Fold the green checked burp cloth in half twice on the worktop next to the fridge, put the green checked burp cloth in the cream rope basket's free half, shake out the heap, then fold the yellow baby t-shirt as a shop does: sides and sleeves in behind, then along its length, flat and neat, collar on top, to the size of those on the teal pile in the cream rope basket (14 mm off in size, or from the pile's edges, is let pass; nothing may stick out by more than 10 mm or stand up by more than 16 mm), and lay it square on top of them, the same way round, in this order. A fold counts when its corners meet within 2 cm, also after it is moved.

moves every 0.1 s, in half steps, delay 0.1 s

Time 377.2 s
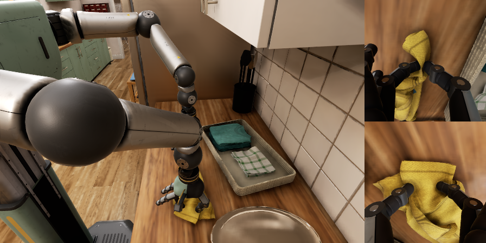C533 R501646343500600500404500529035t500473644i523603629m500525646r477603629e469526294 L506636411506600493596496528000t500505644i523422645m500488645r477422645e464522464

hold
R498502500t500503500m500497500
Rt500505500m500495500
R496502498m500494500
Rt500505500m500495500
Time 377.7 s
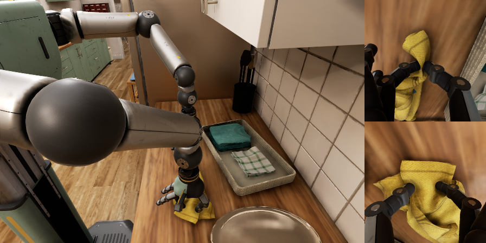C533 R501646343501600500404501529031t500475645i523603629m500523647r477603629e469526294 L506636411506600493596496528000t500505644i523422645m500488645r477422645e464522464

Rt500505500m500495500
Rm500494500
Rt500504500
Rt500504500m500494500
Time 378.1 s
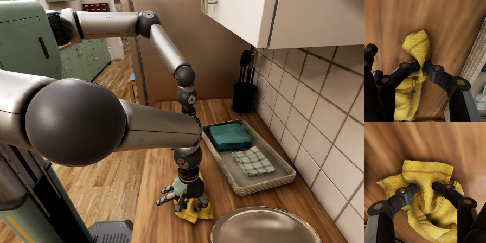C533 R501646343501600500404501529021t500479645i523603629m500517647r477603629e469526294 L506636411506600493596496528000t500505644i523422645m500488645r477422645e464522464

R496502500t500504500m500494499
Rt500504500m500494499
Rt500504501m500494500
Rt500504500
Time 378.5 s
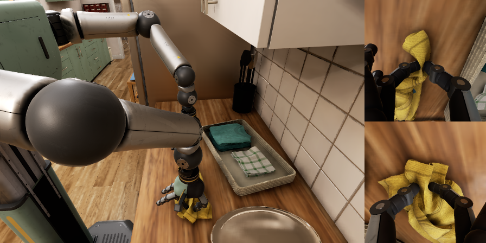C533 R501646343501600500404501530012t500482645i523603629m500511646r477603629e469526294 L506636411506600493596496528000t500505644i523422645m500488645r477422645e464521464

Rt500505500m500495500
Rt500506500m500494500
Rt500501500m500493499
Rm500492499
Rt500505498m500492496
Rt500512496i500496504m500484492r500496503
Rt500517493i500494505m500476486r500494505
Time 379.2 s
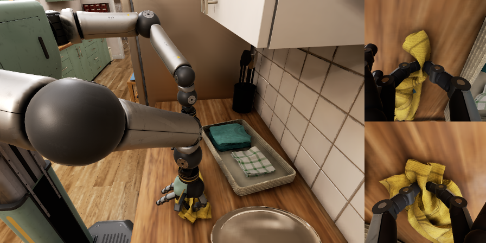C533 R501646343501600500404501529006t500484646i523603629m500507648r477603629e469526294 L506636411506600493596496528000t500505644i523422645m500488645r477422645e464522464

Rt500519492i500494505m500475485r500494505
R494502499i500494505r500494505
Ri500494505r500494505
Ri500493505r500493505
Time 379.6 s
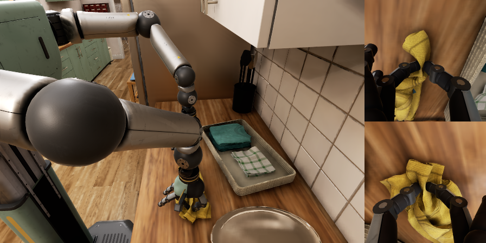C533 R501646343501600500404501529004t500485645i523597634m500506647r477596634e469526294 L506636411506600493596496528000t500505644i523422645m500488645r477422645e464522464

Ri500493505r500493504
Rr500494504
Ri500496503r500493504
Rr500493504
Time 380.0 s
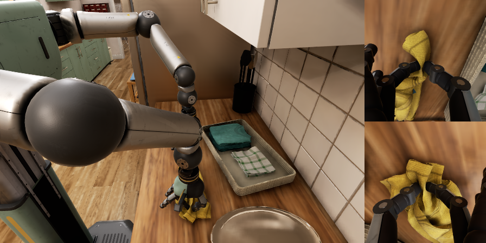C533 R501646343501600500404501529004t500485645i523589640m500506647r477588640e469526294 L506636411506600493596496528000t500505644i523422645m500488645r477422645e464521464

Ri500499501r500495503
Ri500501499r500496502
Rr500497501
Rr500498501
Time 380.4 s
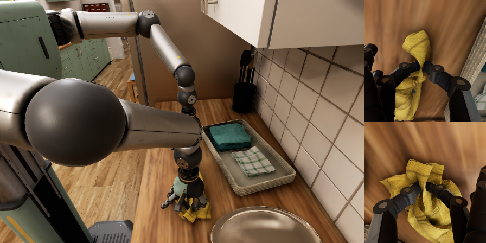C533 R501646343501600500404501529004t500485645i523587641m500506647r477582644e469526294 L506636411506600493596496528000t500505644i523422645m500488645r477422645e464521464

Rr500498501
Rr500498501
hold
Rr500499500
Rr500499500
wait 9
R494494499 L496490500
R492484499500498502500 L492482501
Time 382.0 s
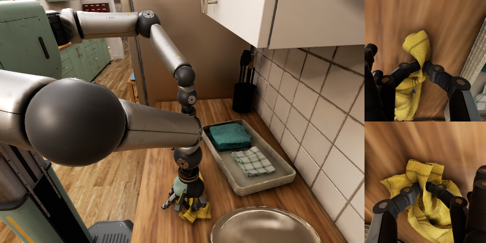C533 R501646343501600500404501529004t500485645i523584643m500506647r477578645e469526294 L506636411506600493596496528000t500505644i523422645m500488645r477422645e464521464

R492468499 L488470501500498498500
R492452497502496500500 L484460502
R488440497504496498500 L482450502500500498500
R488432497506496495500 L480442502
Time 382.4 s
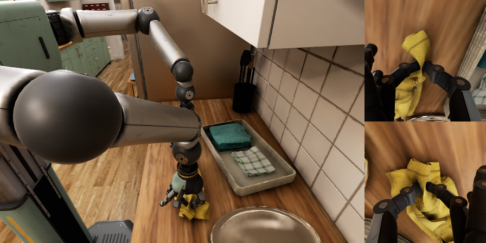C533 R500640343500600501404500528003t500486645i523584643m500506647r477578645e469523291 L504631412507600493596496529000t500505644i523422645m500488645r477422645e462518467

R487432495505498493500 L478440502500500498500
R487432495505498493500 L480442500500500496500
R488432497505498493500 L480442502
R488434497505498493500 L480442502498500498500
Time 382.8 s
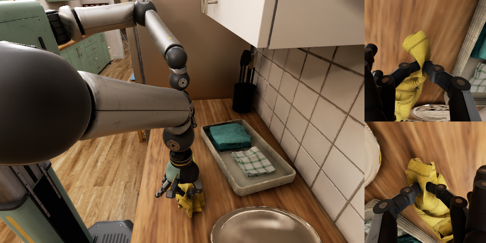C533 R498626342505600505403503526003t500486645i523584643m500506647r477578645e466514283 L500618412509599493596493528000t500505644i523422645m500488645r477422645e460511472

R490442497503498494500e486464479 L482448502e487466513
R492452499504498496500 L484456502500500498500
R492468499 L488470501
R494480499502498498500 L492480501
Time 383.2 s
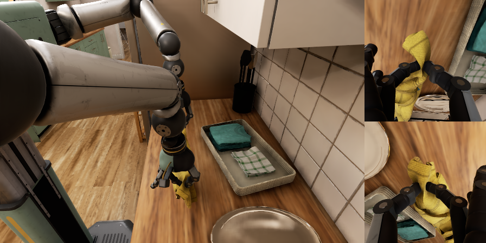C533 R496613342509599508403507525003t500486645i523584643m500506647r477578645e462507277 L497607412511599492596492528000t500505644i523422645m500488645r477422645e457504476

R498490500
R500496500500500500500
R498498500
hold
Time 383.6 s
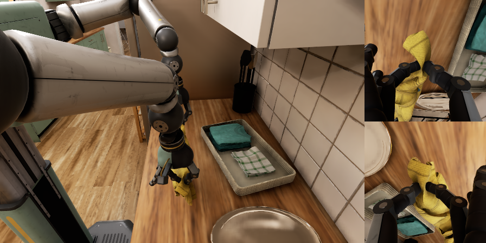C533 R496611342510599509403507524003t500486645i523584643m500506647r477578645e461505275 L496605412511599492596492528000t500505644i523422645m500488645r477422645e456502477

L496498500
hold
hold
hold
hold
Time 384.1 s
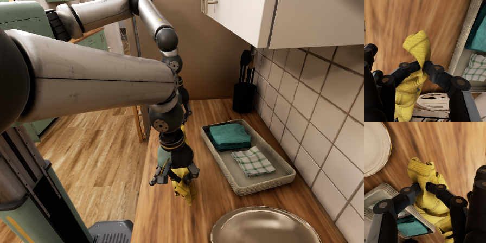C533 R496611342510599509403507524003t500486645i523584643m500506647r477578645e461505276 L496605412511599492596492528000t500505644i523422645m500488645r477422645e456502477

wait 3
R494490499 L496490500500500498500
R492480499500500498500 L492482501
R490466499502500496500 L488470501500500496500
R486454500501500494500 L484458502499500494500
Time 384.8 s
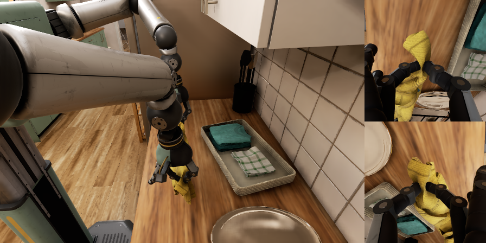C533 R495609342510599509403508524003t500486645i523584643m500506647r477578645e460504275 L496603412511599492596491528000t500505644i523422645m500488645r477422645e455501477

R482438498501500492500 L480444502499502492500
R479428496501500490500 L478434504499502490500
R477420496501498490500e474456481 L476426505499502490500
R475416497501500490500e472454481 L474424505499502490500
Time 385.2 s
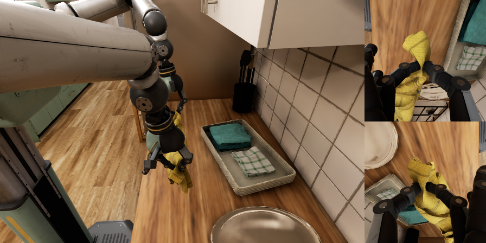C533 R492594341517598510404514524003t500486645i523584643m500506647r477578645e456498270 L492590413518598491595485527000t500505644i523422645m500488645r477422645e451496482

R476416499501500490500e472460481 L474424503499502490500
R478416498501500490500e470460481 L476424503499502490500
R477416496501500490500e468460483 L476424505499502490500
R477416496503500490500e464460482 L476422503499502488500
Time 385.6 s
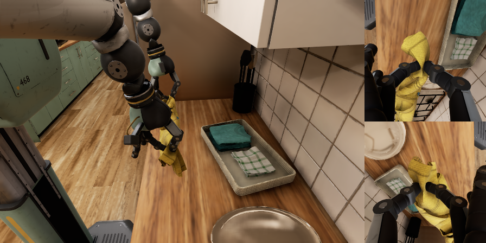C533 R488576341525596512405522524003t500485645i523584643m500506647r477578645e449489266 L487574414526596489594478526000t500505644i523422645m500488645r477422645e444487487

R475422497501500490500 L476426505499500490500
R478426498501498490500e465458490 L478432502499500490500e467466510
R482438498501498492500e463458494 L482444502499502492500
R486450498501500494500e469466495 L486456502499502494500
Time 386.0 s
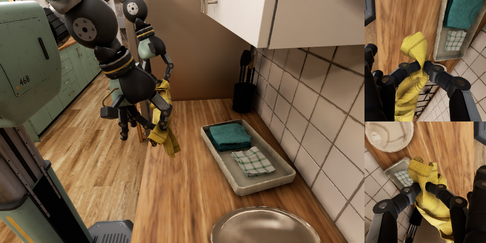C533 R484559341532594513407529524003t500485645i523584643m500506647r477578645e441480262 L482558414533593488592470526000t500505644i523422645m500488645r477422645e436480491

R492466499 L490470503
R496478500500500498500 L494480501500500498500
R498490500 L496490500
hold
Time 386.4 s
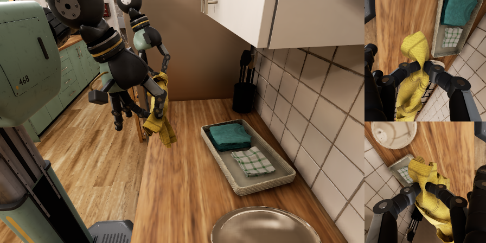C533 R482553341535593513408531524003t500485645i523584643m500506647r477578645e436475261 L481552415536593487592468525000t500505644i523422645m500488645r477422645e432477492

R496498498
hold
hold
hold
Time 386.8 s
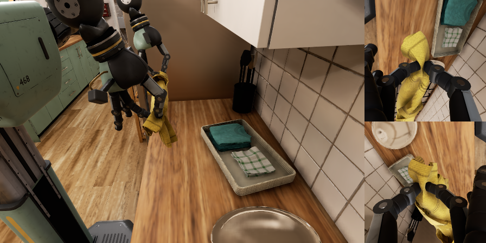C533 R482552341535593513408531524003t500485645i523584643m500506647r477578645e436475261 L481552415535593487592468525000t500505644i523422645m500488645r477422645e432477492

hold
hold
hold
hold
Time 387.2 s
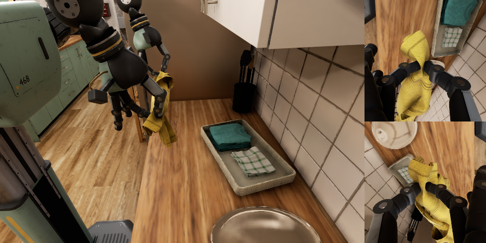C533 R482552341535593513408531524003t500485645i523584643m500506647r477578645e436475261 L481552415535593487592468525000t500505644i523422645m500488645r477422645e432477492

hold
hold
hold
hold
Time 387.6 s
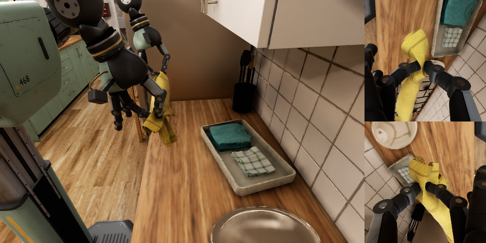C533 R482553341535593513408531524003t500485645i523584643m500506647r477578645e436475261 L481552415535593487592468525000t500505644i523422645m500488645r477422645e432477492

hold
hold
hold
hold
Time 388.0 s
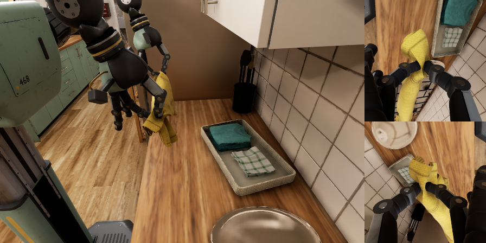C533 R482553341535593513408531524003t500485645i523584643m500506647r477578645e436475261 L481552415535593487592468525000t500505644i523422645m500488645r477422645e432477492

hold
hold
R526440501e483470512 L528442501e482460484
R551392503e470446523 L552392500e471434471
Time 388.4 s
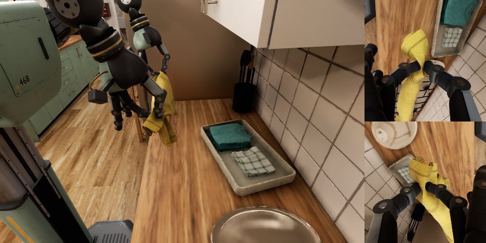C533 R483552340534593513408530524003t500485645i523584643m500506647r477578645e436475261 L481552415535593487592469525000t500505644i523422645m500488645r477422645e432477492

R536414502e480458520 L538412500e479452476
R502486500 L504486500e495486490
R468584499 L466584500e511520507
R443652498 L437650499e530546515
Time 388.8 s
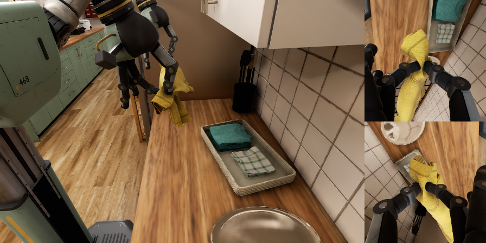C533 R488540341535593513408531524003t500485645i523584643m500506647r477578645e432467264 L487540415536593487592468525000t500505644i523422645m500488645r477422645e427467488

R451618497 L450618499
R484528500 L484528500
R526416501 L528416503
R553344502e467448516 L555346502e468448479
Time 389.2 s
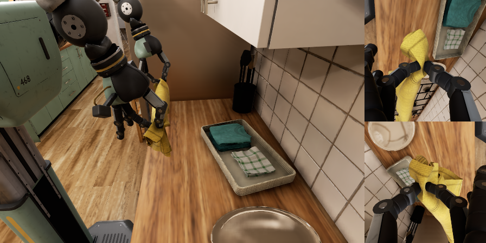C533 R483558340534593513408531524003t500485645i523585643m500506647r477578645e437474262 L481557415535593488592469525000t500505644i523422645m500488645r477422645e431474491

R536376502 L540376500
R504472500 L504472500
R472582499 L470584499502500500500
R447652498e534552484 L443652498e536552516
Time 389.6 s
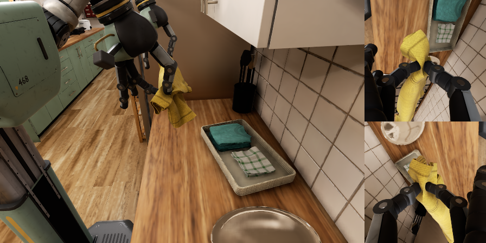C533 R488540341535593513408531524003t500485645i523585643m500506647r477578645e432467264 L486540415536593487591468525000t500505644i523422645m500488645r477422645e426467488

R456618499 L454616499e525538511
R476538501 L476538501
R494472501 L494472501
R500446500 L500444500
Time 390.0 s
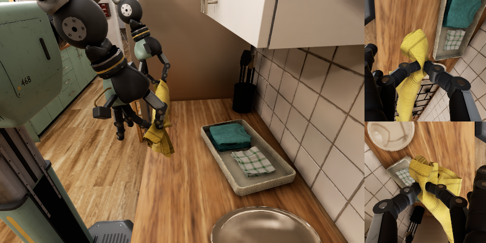C533 R482559341534593513408531524003t500485645i523585643m500506647r477578645e437474262 L480559415535593488592468525000t500505644i523422645m500488645r477422645e431474490

R500458498 L502456500
R500484500
hold
hold
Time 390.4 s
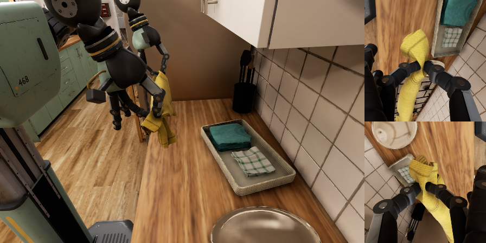C533 R482552341535593514408531524003t500485645i523585643m500506647r477578645e434472262 L480552414536593488591468525000t500505644i523422645m500488645r477422645e428471490

hold
hold
R492496499
R492498499 L494496501
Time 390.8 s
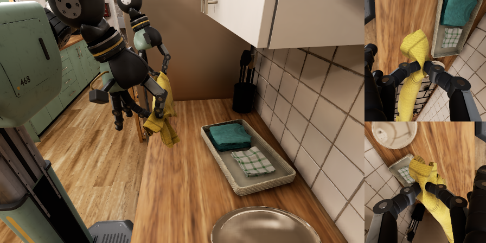C533 R482553341534593513408531524003t500485645i523585643m500506647r477578645e434472262 L481553415535593488592468525000t500505644i523422645m500488645r477422645e429471490

hold
hold
hold
hold
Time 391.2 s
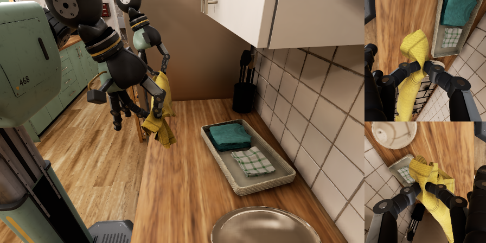C533 R482553341535593513408531524003t500485645i523585643m500506647r477578645e434472262 L480552415536593488592468525000t500505644i523422645m500488645r477422645e428471490

hold
hold
hold
hold
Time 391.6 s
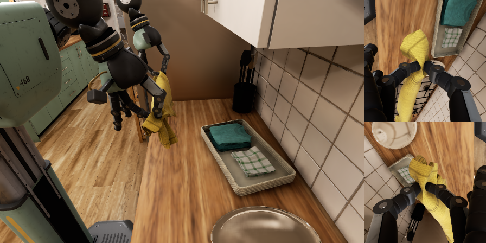C533 R482553341535593513408531524003t500485645i523585643m500506647r477578645e434472262 L480552415535593488592468525000t500505644i523422645m500488645r477422645e428471490

R498498500
hold
hold
hold
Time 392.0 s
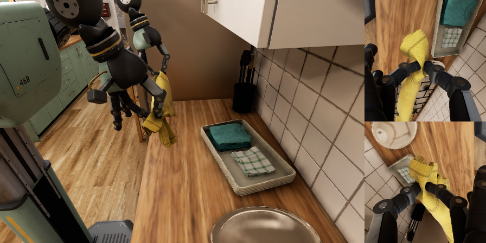C533 R482553341535593513408531524003t500485645i523585643m500506647r477578645e434472262 L481552415535593488592468525000t500505644i523422645m500488645r477422645e428471490

hold
hold
hold
hold
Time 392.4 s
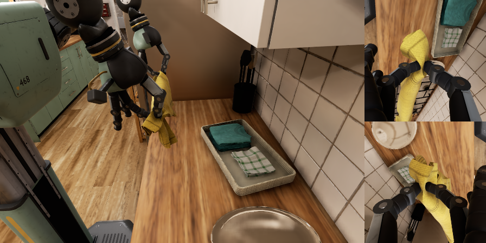C533 R482552341535593513408531524003t500485645i523585643m500506647r477578645e434472262 L480552415535593488592468525000t500505644i523422645m500488645r477422645e428471490

hold
hold
hold
hold
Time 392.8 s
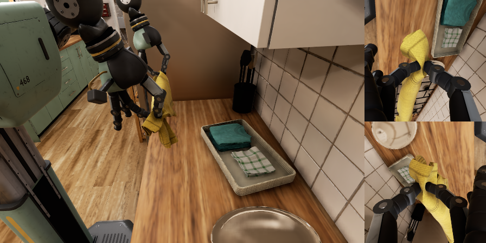C533 R482553341535593513408531524003t500485645i523585643m500506647r477578645e434472262 L481552415535593488592468525000t500505644i523422645m500488645r477422645e428471490

hold
hold
hold
R494500501 L492500501
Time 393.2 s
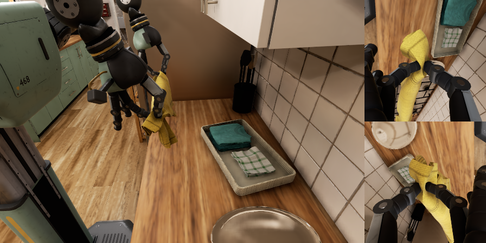C533 R482552341535593513408531524003t500485645i523585643m500506647r477578645e434472262 L480552415535593488592468525000t500505644i523422645m500488645r477422645e428471490

R488504499500500502500 L488504501500500502500
R482508498498500504500 L482506500500500504500
R476510499497500506500 L476510499503500506500
R470516499497500506500 L470514499503500510500
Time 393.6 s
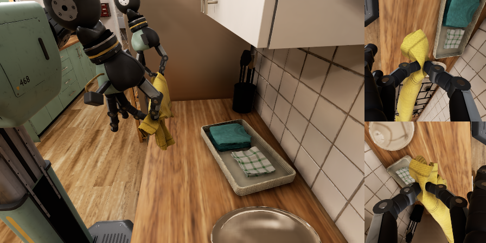C533 R479554340532594513407529524003t500485645i523585643m500506647r477578645e434472262 L478554415534593488592470525000t500505644i523422645m500488645r477422645e428471491

R466522498497500508500 L466518500503500512500
R464526498495500511500e509496509 L464522500503500512500
R464526498495500511500 L462524500505500511500
R464528500495500511500 L464526500505500511500
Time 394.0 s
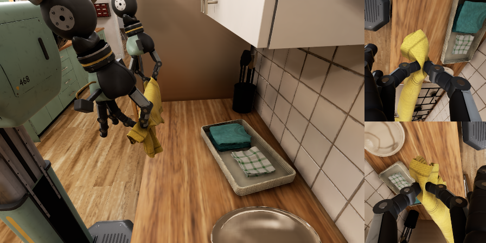C533 R472559340526596510406523523003t500485645i523585643m500506647r477578645e436472263 L471558415526596491594477524000t500505644i523422645m500488645r477422645e430471489

R468530499495500513500 L466528500503500512500e511500489
R470532499495500513500 L468530499503500512500
R470532499495500511500 L470530499503500512500
R472534499497500510500 L472532499503500512500
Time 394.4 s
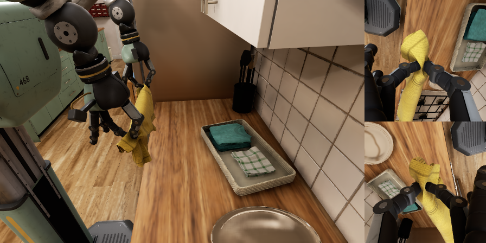C533 R465566340517598507404516523003t500485645i523585643m500506647r477578645e439473266 L464565415517598494596485523000t500505644i523422645m500488645r477422645e432471487

R474534499497500510500 L474534499503500510500
R474538499495500511500 L474538499503500510500
R476540499495500509500 L476540501503500510500
R478540500497500508500e522514516 L478542500503500510500
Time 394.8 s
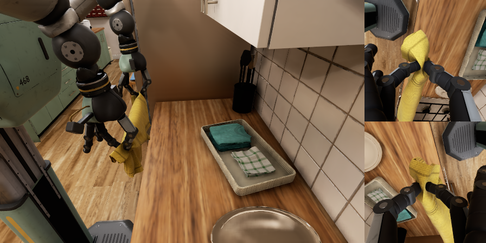C533 R460574340510599504403509523003t500486645i523585642m500506647r477578645e443476268 L459573414510599496597491523000t500505644i523422645m500488645r477422645e437474485

R478542500497500510500e524516518 L478544500503500510500
R480544500497500510500e528522517 L480544500503500510500
R482546500497500508500e528526517 L482546500503500508500
R484550500497500506500e530532517 L486550498503500506500
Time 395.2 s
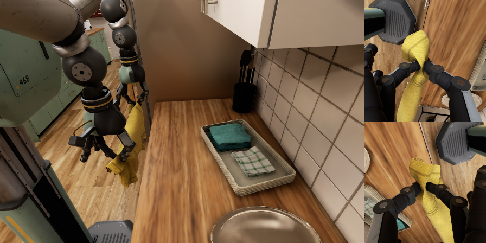C533 R456583340504600502403503522003t500486645i523585642m500506647r477578645e449479272 L455582414503600498597497523000t500505644i523422645m500488646r477422645e443479482

R486552500e528532515 L486552500
R488558499 L486556500
R488560499500500500500 L486560502500500500500
R490560499 L490562501e527540485
